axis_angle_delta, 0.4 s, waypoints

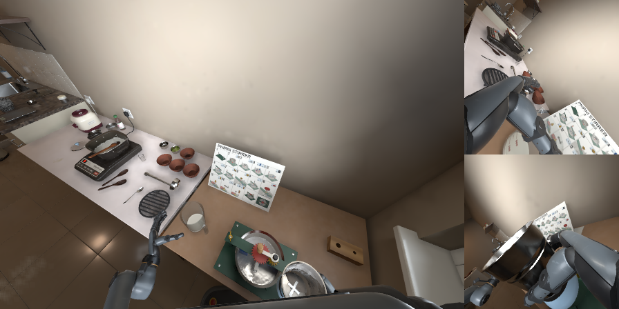R 154 -212 257, 18 96 -23, 98 -18 0, 89, tips 15 -10 122, 28 96 125, 6 93 125, -17 92 121. L 410 239 186, 68 -73 -4, -73 -68 2, 96, tips 17 26 116, 30 -119 116, 6 -120 117, -19 -119 114. Base. Head -4 46. Camera 130 -6 894, 69 -5 -72, -7 -100 0

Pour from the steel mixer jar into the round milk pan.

right position: 5.4 -7.8 0.3; rotation: 0.05 0.06 -1.00 10.5; gripper: 7.3; thumb: 0.2 3.1 0.4; index: -0.1 -1.8 0.1; middle: 0.0 -1.9 -0.2; ring: 0.0 -0.4 0.0
left position: 0.0 0.0 0.0; thumb: 0.0 0.0 0.0; index: 0.0 0.1 0.1; middle: 0.0 0.0 0.0; ring: 0.0 0.1 0.0
base: 0.0 0.0 0.0
